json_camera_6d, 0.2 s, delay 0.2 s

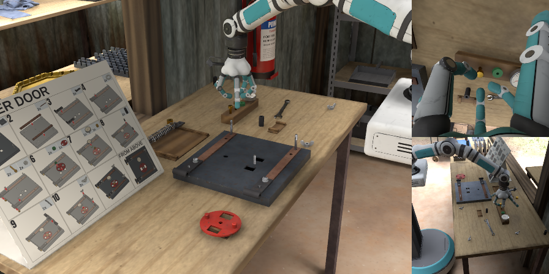R 108 -143 1694, 3 90 44, 96 -15 25, 30, tips 0 -23 133, 112 -36 130, 13 19 133, -13 19 133, -113 -37 129. Base. Camera 704, -3 -90 -44
{"arm": {"position": [0.108, -0.143, 1.694], "rotation": [-0.288, -0.417, 0.862, 0.957, -0.152, 0.246], "gripper": 0.030, "thumb": [0.000, -0.023, 0.133], "index": [0.112, -0.036, 0.130], "middle": [0.013, 0.019, 0.133], "ring": [-0.013, 0.019, 0.133], "little": [-0.113, -0.037, 0.129]}, "base": [0.000, 0.000, 0.000]}

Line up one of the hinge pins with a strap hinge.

{"arm": {"position": [0.108, -0.133, 1.699], "rotation": [-0.287, -0.417, 0.862, 0.957, -0.152, 0.246], "gripper": 0.027, "thumb": [0.000, -0.021, 0.131], "index": [0.112, -0.036, 0.130], "middle": [0.012, 0.017, 0.131], "ring": [-0.012, 0.016, 0.131], "little": [-0.112, -0.036, 0.130]}, "base": [0.000, 0.000, 0.000]}
